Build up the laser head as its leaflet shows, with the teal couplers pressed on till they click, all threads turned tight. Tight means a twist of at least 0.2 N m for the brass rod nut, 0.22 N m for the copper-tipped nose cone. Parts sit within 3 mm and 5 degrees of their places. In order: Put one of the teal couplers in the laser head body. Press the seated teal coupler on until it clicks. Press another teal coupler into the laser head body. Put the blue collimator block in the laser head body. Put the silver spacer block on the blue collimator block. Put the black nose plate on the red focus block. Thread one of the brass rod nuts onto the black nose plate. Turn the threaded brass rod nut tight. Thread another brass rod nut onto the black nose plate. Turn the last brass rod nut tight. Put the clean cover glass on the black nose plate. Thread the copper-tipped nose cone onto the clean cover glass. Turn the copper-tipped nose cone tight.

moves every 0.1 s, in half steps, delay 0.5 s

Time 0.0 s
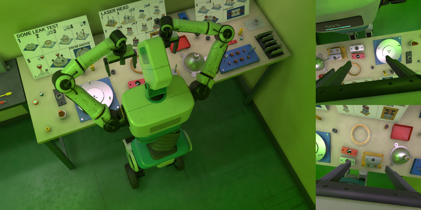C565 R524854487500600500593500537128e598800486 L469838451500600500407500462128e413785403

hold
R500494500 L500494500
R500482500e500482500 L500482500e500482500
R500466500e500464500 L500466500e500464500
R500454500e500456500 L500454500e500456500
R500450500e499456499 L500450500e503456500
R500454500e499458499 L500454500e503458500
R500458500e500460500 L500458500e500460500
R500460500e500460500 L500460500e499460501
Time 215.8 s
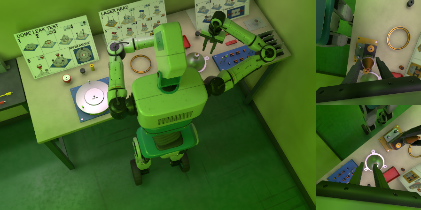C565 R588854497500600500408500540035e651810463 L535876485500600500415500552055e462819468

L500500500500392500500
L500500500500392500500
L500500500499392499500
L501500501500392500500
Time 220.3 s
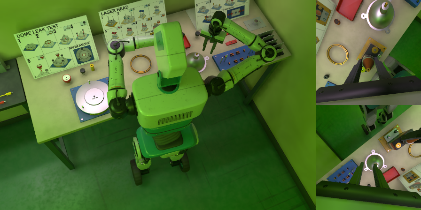C565 R588854497500600500408500540035e651810463 L535877485500600500569500428045e462815468

L499500501500608500500
L499500501500608500500
L499500501500608500500
L497500503500608500500
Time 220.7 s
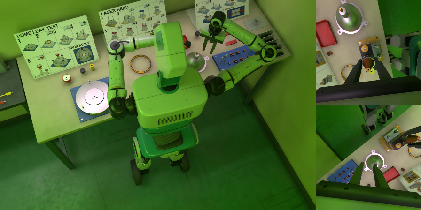C565 R588854497500600500408500540035e651810463 L535877485500600500506500400045e462816468

L497500503500608500500
L499500501500606500500
L500500503500606500500
L500500503500608500500
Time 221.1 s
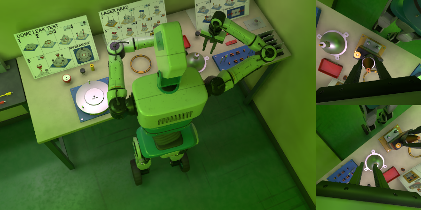C565 R588854497500600500408500540035e651810463 L535877485500600500431500427045e462817468

L500500503500608500500
L500500503500608500500
L500500503500604500510
L500498503500588500500
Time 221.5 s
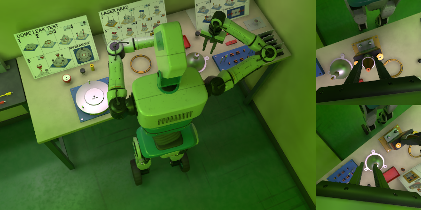C565 R588854497500600500408500540035e651810463 L535877485501600500400501500046e462818468

L500498503500568500500
L500498503500538500500
L500500500500508500500
L501500499500474500500
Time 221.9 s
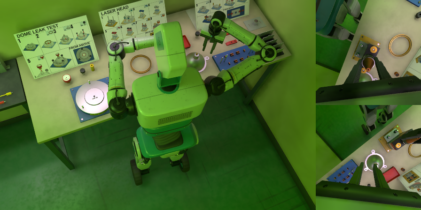C565 R588854497500600500408500540035e651810463 L535877485500600499431501572045e462819468

L501500499500446500500
L500500500500420500500e500502500
L500500500500402500500
L500500500500394500500
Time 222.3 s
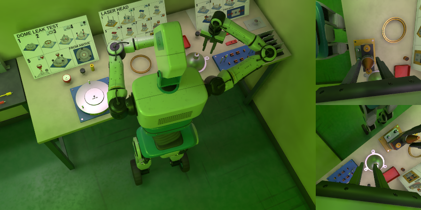C565 R588854497500600500408500540035e651810463 L535877485500600499456501590055e462819468

L500500500500392500500
L500500500500392500500
L500500500500392500500
L500500500500392500500
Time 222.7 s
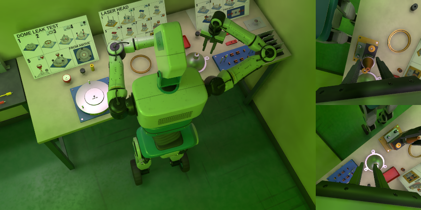C565 R588854497500600500408500540035e651810463 L535877485500600500415500553056e462819468

L500500500500392500500e497504500
L500500500500394500500
L501502499500394500500
L500500500500392500500
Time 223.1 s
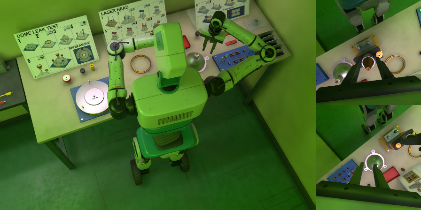C565 R588854497500600500408500540035e651810463 L535877485500600500407500464056e462818468

L500500500501392499500
L500500500501392499500
L500500500500392500500
L499500501500392500500
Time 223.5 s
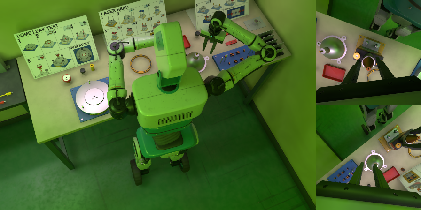C565 R588854497500600500408500540035e651810463 L535877485500600500452500412056e462818468

L500500500500394500500
L500500500500394500500
L500500500500392500500
L500500500500392500500
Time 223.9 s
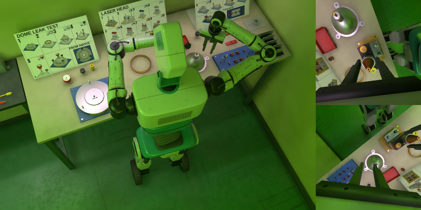C565 R588854497500600500408500540035e651810463 L535877485500600500531500405056e462816468

L500500500501392499500
L500498500500392500500
L499500499500394500500
L500500500500394500500
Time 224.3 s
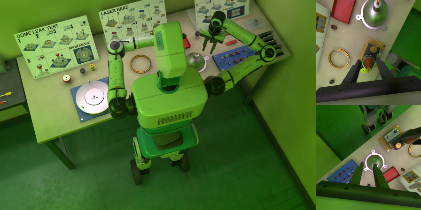C565 R588854497500600500408500540035e651810463 L535877485499600500590501457056e462815468

L500500500500392500500
L500500500500392500500
L500500500500396500477e500498500
L500500500500412500500
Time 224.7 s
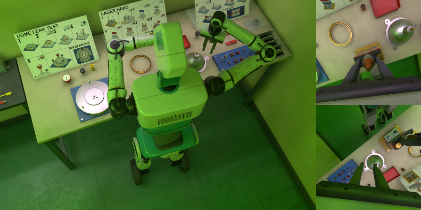C565 R588854497500600500408500540035e651810463 L535877485500600500593500536056e462813467

L500500500500432500500
L500502500500462500500
hold
L501502501
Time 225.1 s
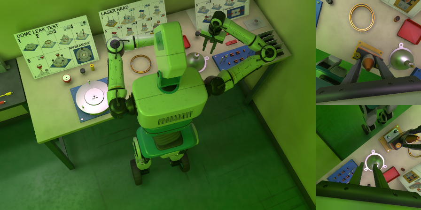C565 R588854497500600500408500540035e651810463 L535877485500600500539500592056e462811467

L501502501500500500500
hold
hold
hold
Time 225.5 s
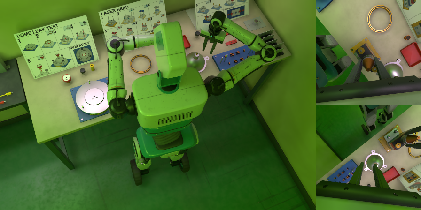C565 R588854497500600500408500540035e651810463 L535877485500600500507500600045e462810467

hold
L501502501500526500500
L501502501500556500500
L501502501500582500500
L501502501500600500500
L501502501500608500500
L501502501500610500500
L501502501500610500500
